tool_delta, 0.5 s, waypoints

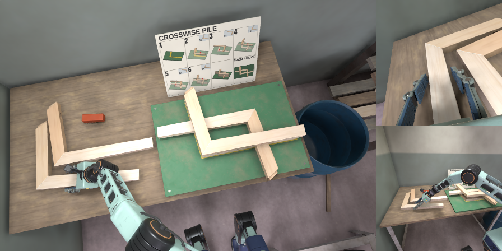R -507 1046 75, -74 66 -6, -8 0 100, 64. Base. Camera 1061, -2 96 28, 100 2 0

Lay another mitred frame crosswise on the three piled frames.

R496499503501500501460 B500500500
